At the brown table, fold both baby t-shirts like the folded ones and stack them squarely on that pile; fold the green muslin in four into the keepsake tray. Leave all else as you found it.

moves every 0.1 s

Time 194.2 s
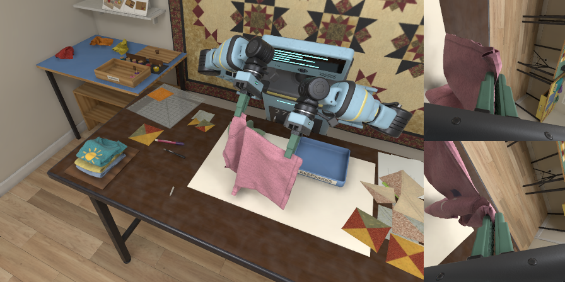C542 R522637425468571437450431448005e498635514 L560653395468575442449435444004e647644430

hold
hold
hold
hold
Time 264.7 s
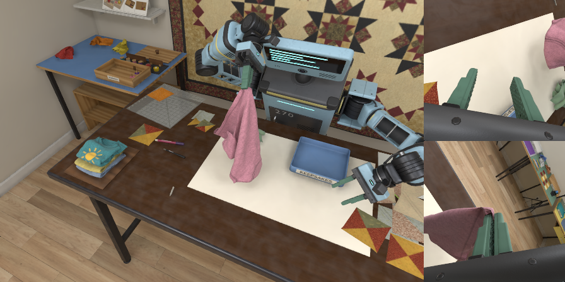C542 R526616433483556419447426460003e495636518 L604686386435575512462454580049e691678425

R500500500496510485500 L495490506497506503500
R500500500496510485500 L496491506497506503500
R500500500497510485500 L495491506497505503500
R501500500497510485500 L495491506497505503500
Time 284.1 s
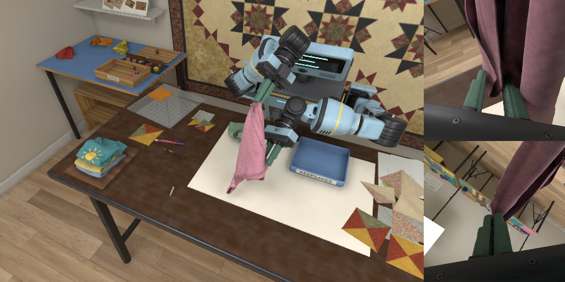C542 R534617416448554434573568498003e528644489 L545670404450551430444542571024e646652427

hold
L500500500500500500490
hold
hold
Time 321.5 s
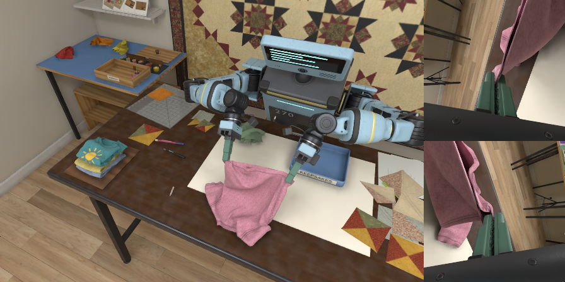C542 R514679416483565426462426444003e481669516 L563678391451567444525572564003e666651426

R505505503501500500500 L506505504
L502501501501500500500
R500500500 L500500500
hold
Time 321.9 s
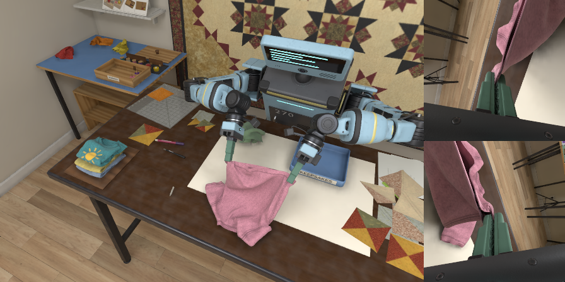C542 R515680417483566426462427443003e481668516 L565680393451568445525571566003e668651426

hold
hold
hold
R496500505 L496500505
R492501511 L492501510
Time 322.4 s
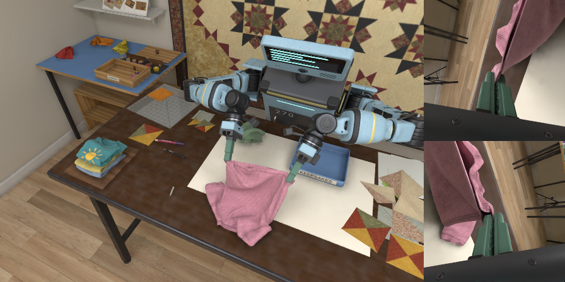C542 R514680418483566426463427443003e480668517 L564680394451568445525571566003e667651426

R489501515501500499500 L488501514500500499500e488492503
R488502517 L487502516501500499500
R486502518501500500500 L486502517501500499500
R485503519501500500500 L485503518
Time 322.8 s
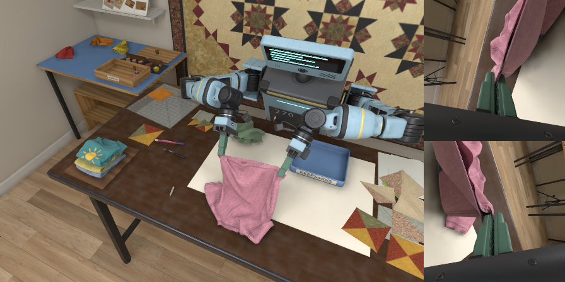C542 R508681426484567427462428442003e476670524 L557681401452569445526570566003e661648427

R484503519501500500500 L484503518501500499500
R484504519501500500500 L485504519
R485505518501500500500 L486504518
R487505516 L487504517
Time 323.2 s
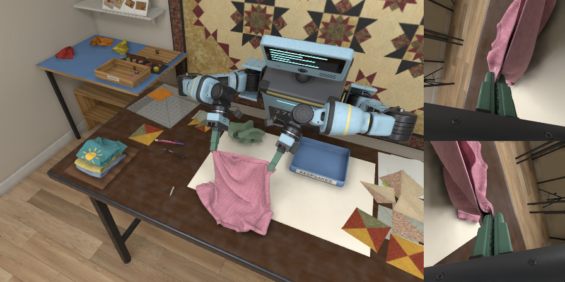C542 R501683434484567428462428441003e472672533 L551682408453569446526570567003e653647428

R488505513501500500500 L489504514501500500500
R490504511 L492503511
R495502506 L495502506
hold
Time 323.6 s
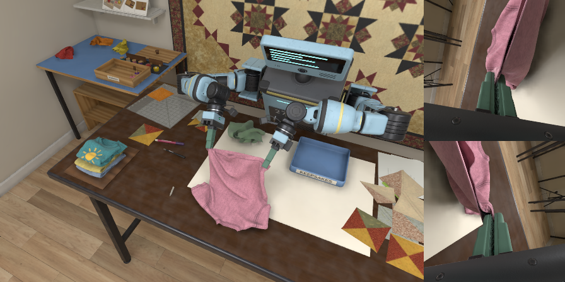C542 R498684438484568428462429441003e470673539 L547684412453570446526569567003e649647428

hold
hold
hold
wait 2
R503498497 L500494497
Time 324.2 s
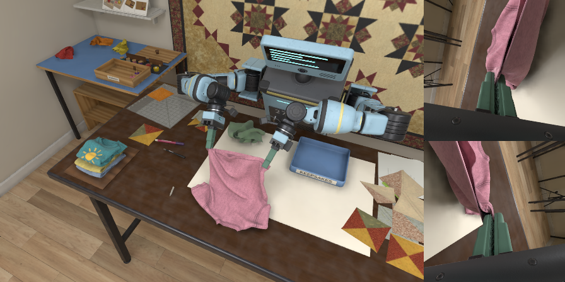C542 R498684438484568428462429441003e470673539 L547684412453570446526569567003e649647428

R506497495 L500488494
R508496493 L501484491500501501500
R510496491 L502482489
R511496490 L503481487500500502500
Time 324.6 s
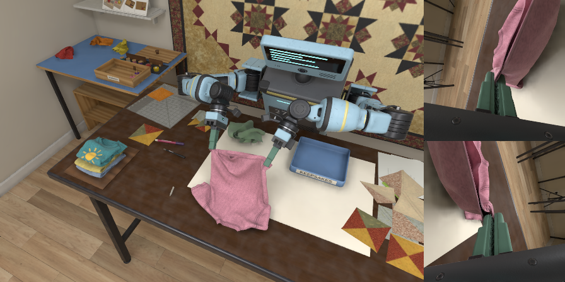C542 R501682434484568428462429441003e471672534 L548677409452569447526570567003e650646429

R511496490 L504481487500500502500e507494502
R512495489e506492486 L504480485499501502500e508494502
R513495488 L505481484499501502500
R513496488 L507483484
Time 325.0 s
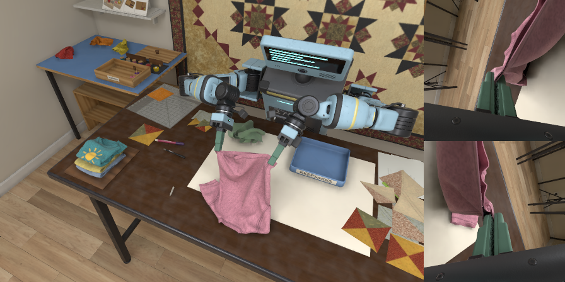C542 R507680430484568428462429441003e474669528 L550668402449567446524571566003e653644429

R512497489 L508484484500500502500
R511496490 L508485484500501502500
R510497490 L509488485500501502500
R509498491 L508491487
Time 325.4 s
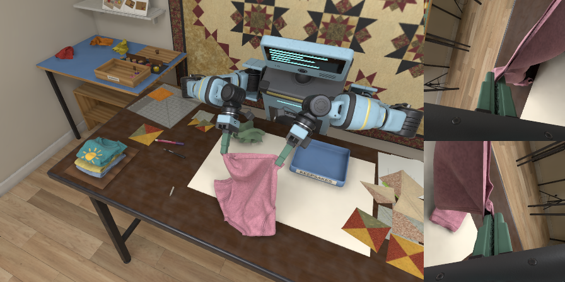C542 R512679425484568428462429441003e477668522 L554662395447566447523572566003e657644429

R507498493 L507492488499500501500
R503499497 L504495493499500501500
hold
hold
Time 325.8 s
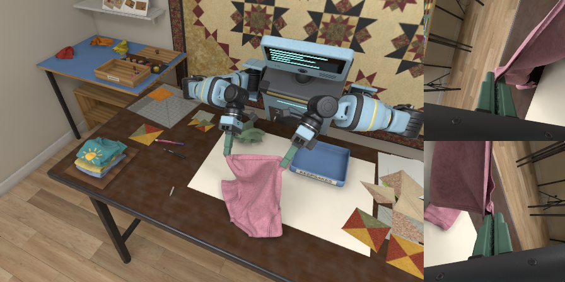C542 R514678423484568428462429441003e478667520 L556660392446565446522572565003e659645428

hold
R500500500
hold
hold
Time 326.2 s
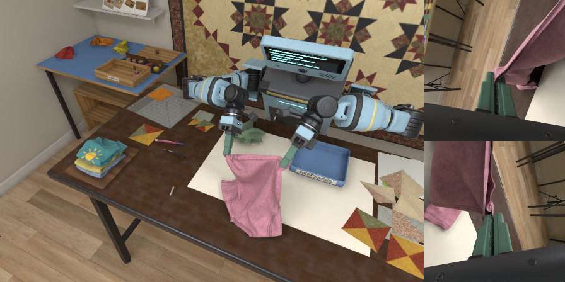C542 R514678423484568428462429441003e478667520 L556660392446565446522572565003e659645428

hold
hold
hold
hold
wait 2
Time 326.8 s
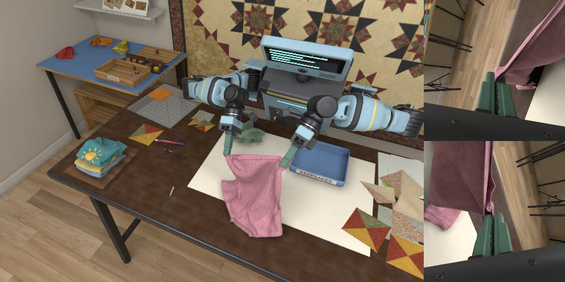C542 R514678423484568428462429441003e478667520 L556660392446565446522572565003e659645428

hold
hold
hold
R496500501 L496501502
R491501503 L491502505
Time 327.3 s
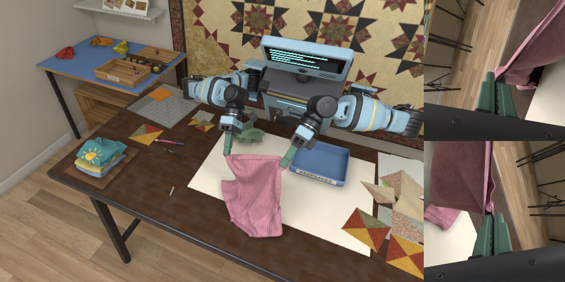C542 R513678423484568428462429441003e478667520 L555660393446565446522572565003e658644429

R488501505 L488504507
R487501505 L487505508
R486500505 L485505509
R485501506 L484506509
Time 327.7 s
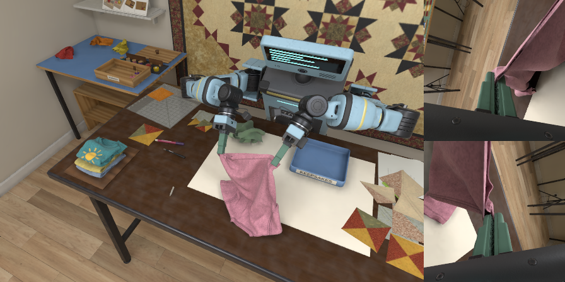C542 R508679425484568428462429441003e476669524 L549662396446565446522572565003e653644429

R484501508 L484508510499499499500
R484502508 L484509511
R482502509 L484509513500500499500
R482502510 L484511513500500498500e483498505
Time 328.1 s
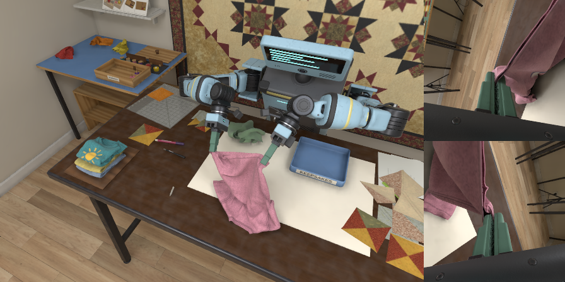C542 R500679429484568428462429441003e473670530 L542666401447565445522573565003e646644430

R483501510 L486513514500499498500e483496506
R483501510 L487513515501499498500
R484502510 L491513515501500498500
R485503510 L494513514501500498500
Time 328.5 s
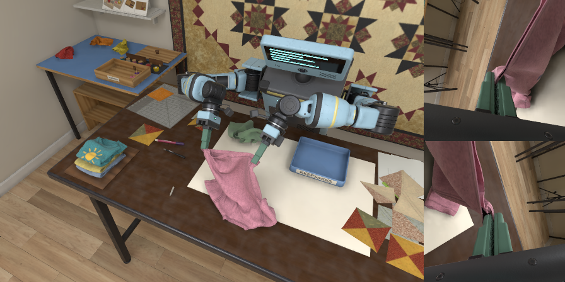C542 R492680433484568428462429441003e470672536 L536672407450567445524571566003e639644432

R487503510 L496513513501500498500
R489503511 L497514513
R492504511 L499514513500500498500
R494505512 L501513512
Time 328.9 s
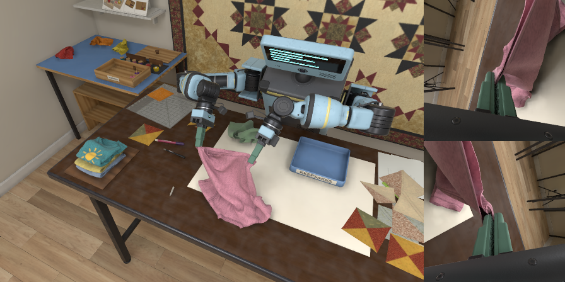C542 R488682438484568428462429441003e469674542 L534678412452569446526570566003e637645433

R497505512 L502511511501500499500
R498504510 L503509508501500499500
R499503506 L502505504501500499500
R499501502
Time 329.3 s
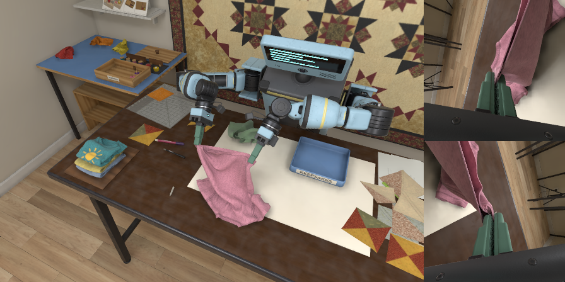C542 R486683442484568428462429441003e468675547 L535682416453570447527569567003e636645432

hold
hold
hold
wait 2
R504503501501500499500 L505504502
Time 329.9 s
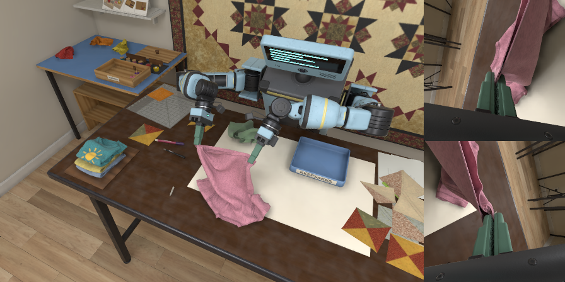C542 R486683442484568428462429441003e468675547 L535682416453570447527569567003e636645432

R509507503 L509508504501500500500
R513510505502500499500 L512510505502500499500
R513511507503500499500e500498501 L513512506
R514513507503499498500 L514513507502501499500
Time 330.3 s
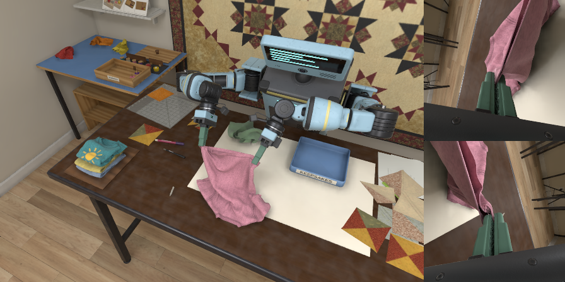C542 R491687444485570431461431439003e468675547 L540686418453571448527568569003e640646431

R515513508502499498500 L515514509503501498500
R515515510503500498500 L516515510504500498500
R514515511504500498500 L516516511504500498500
R515517512505499498500 L517517511504501497500
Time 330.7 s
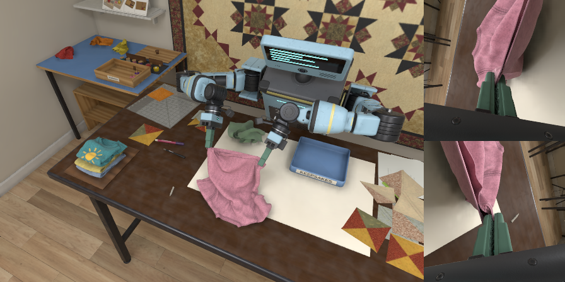C542 R498693448488574434459435436003e467676548 L546693423454575452529563572003e645649428

R516518513505499498500 L517517513504501497500e510502497
R516518513505499497500 L517517514505500497500e509502497
R515518514506499497500 L517517515506500497500e508504497
R514518515506500497500 L516518515506501496500
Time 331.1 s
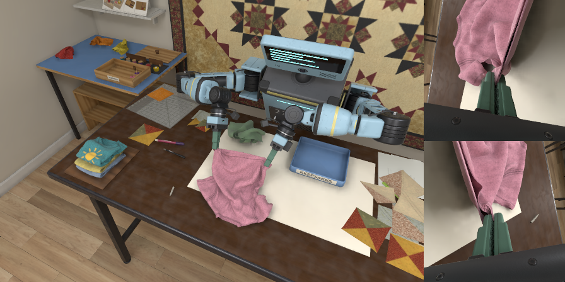C542 R504701455491579440458442430003e467678549 L554700429457580458532557576003e649650427

R514518515506500497500 L515519515506501496500
R514518514507499497500 L514518515507501496500
R513519514508499497500 L514518515507501496500
R513518514508499496500e500500500 L514518515507501495500
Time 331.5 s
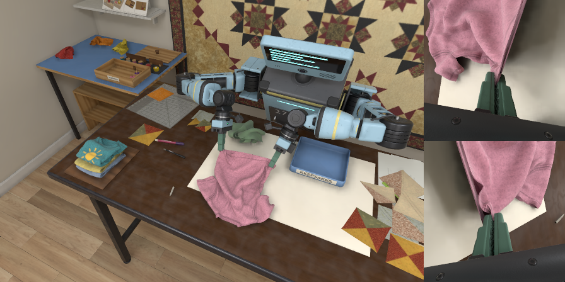C542 R511710461495585448456452424003e467680549 L560708436461586467536547581003e652654425

R511517514507499496500 L513518515507501495500
R510517514507499497500 L511517514507501496500
R509517513507499497500 L509516514507500496500
R508514512506499497500 L509514513506500496500
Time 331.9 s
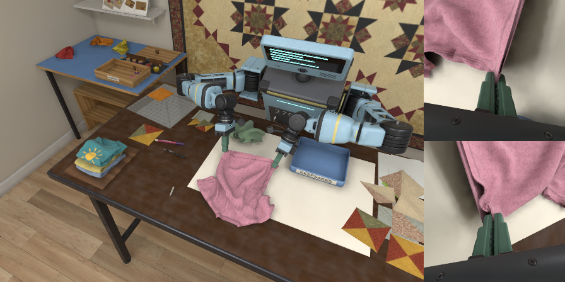C542 R515717467501591458455462419003e467681549 L565716443467591477539536585003e652657424

R506512512505500498500 L508512512505501497500
R506511511505500498500 L507511511505501497500
R505509509504499498500 L505509510504500497500
R502505505 L503505506
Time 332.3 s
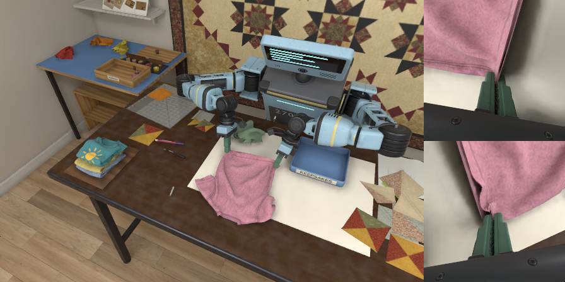C542 R518722472504593464455470416003e467682550 L567721448470594484541528587003e652660423

R500502502 L501502502
hold
hold
hold
R500502501 L501503501501500500500
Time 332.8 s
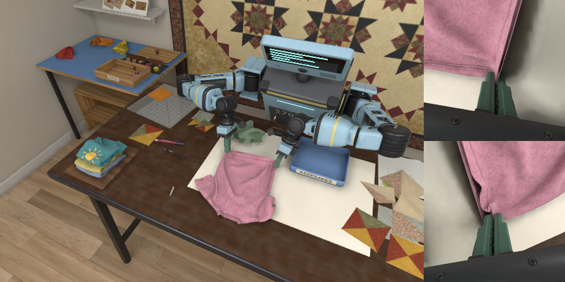C542 R518722473504593464455470416003e467683551 L568722448471594484541528587003e652660423

R501504502500500500504 L502506502501500499510
R501504502 L502505502501500499504e498499501
R501502502501500500513 L501502502501501499510
R501500502 L501500502501501498500
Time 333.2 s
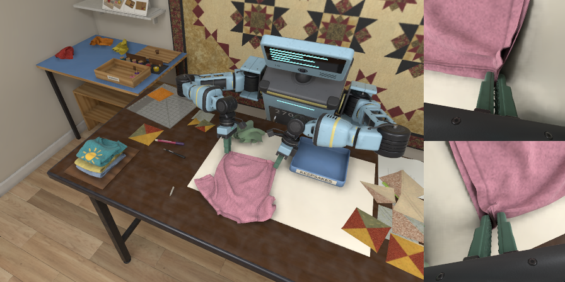C542 R518724473504593465455470416017e467683551 L568723449472595486542526587009e652660423

R501499501502500500509 L501500502501500498517
R501500501502500500500
R501500502502500500500 L501499501500500498500
R501496502502499501500 L501496502500501498500
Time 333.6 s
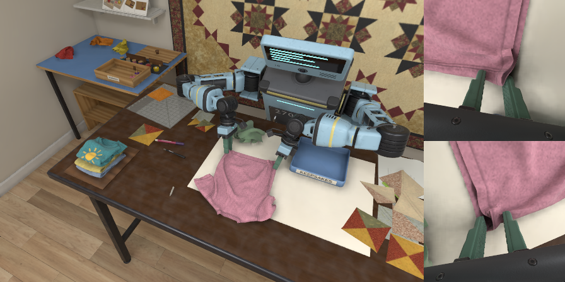C542 R519723474504594467455473415026e467683550 L569723450475596486543524587026e651660423

R502492502502498501500 L501492502500503498500
R502487502502496502500 L501488501500505498500
R502484502503494502503 L501485501499506498503
R502485501503492502503 L502485500499507498500
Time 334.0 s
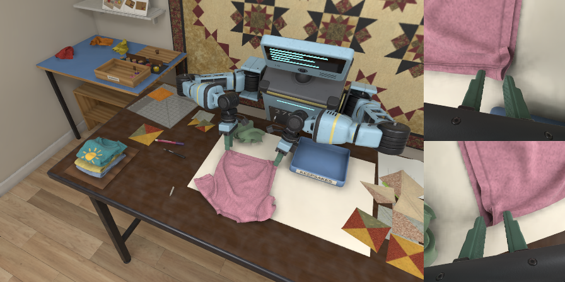C542 R519718475503596471461474412029e467680548 L569718450477596488549523584029e651657424

R503486500502491503500 L501486499499508498500
R505489498502490503500 L501488496499509497500
R507492496502489503500e502493488 L500489492498511496500
R510493494502488503500e503492485 L498490486498512496500
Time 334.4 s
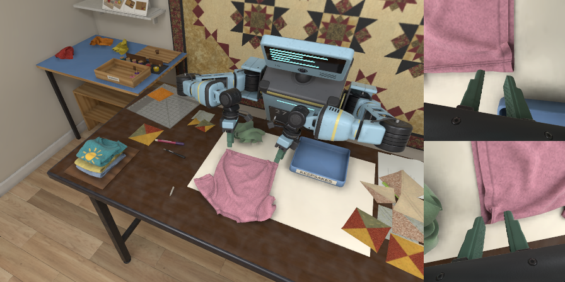C542 R521713474503597474476476406029e468677543 L570713449479597489562522576029e651655425

R514493493502486503500 L496491482499513496503
R517494491502484503500 L495491477498514496500
R519494489502483504500 L495491473498515496500
R520494488502482504500 L494491472498515495500e497498501
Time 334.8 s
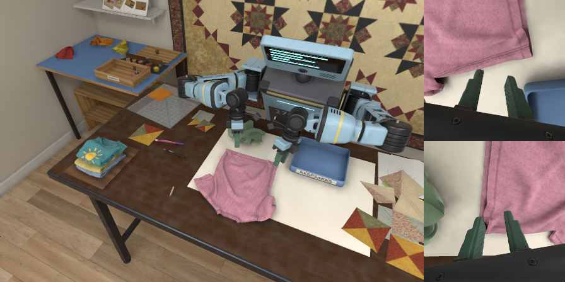C542 R529711471504597478500478402029e471675533 L568708439483598491578519560032e651656424

R521495488502481503500 L493492471498516495500
R522497488501482503500 L493494472498516496500
R521498488501482504500 L493497473499516496500
R520498489501483504500 L493497475499515497503
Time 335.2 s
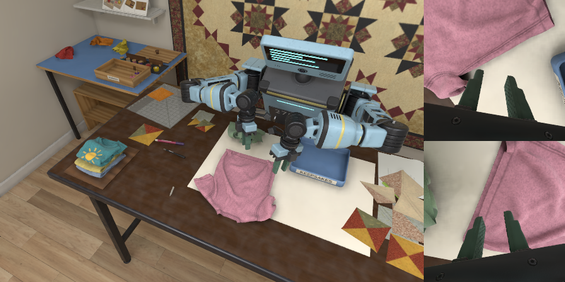C542 R538709465504598481529481406029e477673521 L565706426488599492591514539032e648657425

R519499490500483504500 L493499477499515497500
R518500490500484503500 L494500479498515497500
R518501490500484503500e512496482 L494501480498514497500
R517501490500484504500e512496483 L494501481499513498500
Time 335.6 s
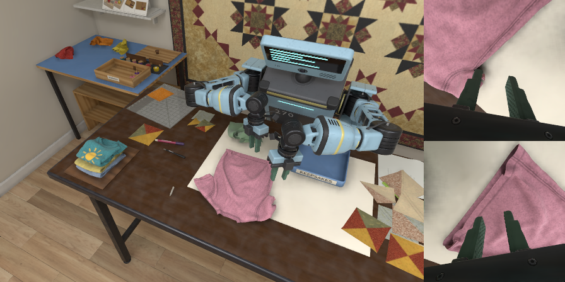C542 R546709461503598482552483416029e482672513 L563705416491599493598510518035e644659425

R518501490500484504500e514495482 L494501481499514497500
R518502489500484504500e514496483 L493501481499514497500
R518503490500484504500e515500482 L493504482500514498503
R518504490501484504500e514502483 L493504482500514498500
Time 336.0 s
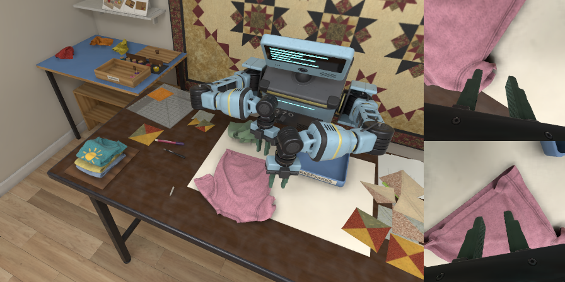C542 R554709457501599483572487432029e489670505 L560706408494600494600506496035e638660426

R518505489501484504500e516500483 L494505482499514498500
R518504489500484504500 L493505483499513498500
R518504489500484503500 L493506483499513498500
R518507490501484503500 L493508483500514498500
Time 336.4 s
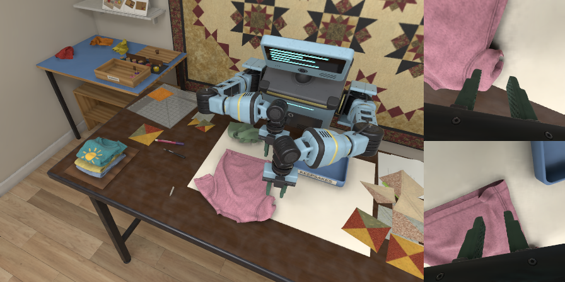C542 R563712452499599484588493452029e496670497 L558708400496600495597502475038e632663428

R517507490501486504500 L493507485500513499500
R511504494501491503500 L496505491499508499500
hold
hold
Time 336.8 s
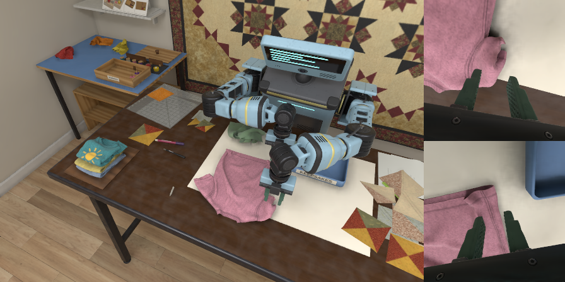C542 R568713450498599485594497465029e502671493 L556710396497600495593500463038e627665429

R499500500
hold
hold
L500500499
hold
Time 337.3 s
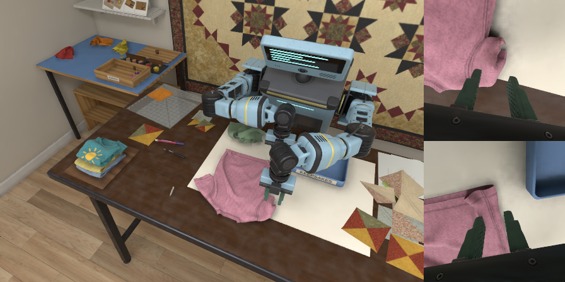C542 R567713450498599485594497465029e501671493 L556710395497600494593500464038e627665429

hold
hold
R501505502 L500506501
R501510504 L501512502
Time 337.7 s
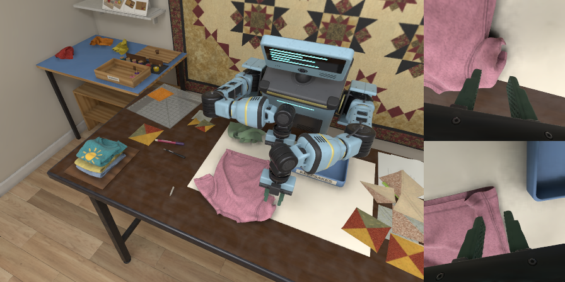C542 R568715450498599485594497465029e501671493 L556712396497600494593500463038e627665429

R501513505500501501500 L502517502500501500500
R502515505 L502518503
R502516506500501501500 L503520504501501500500
R502516506 L502519503500502500500
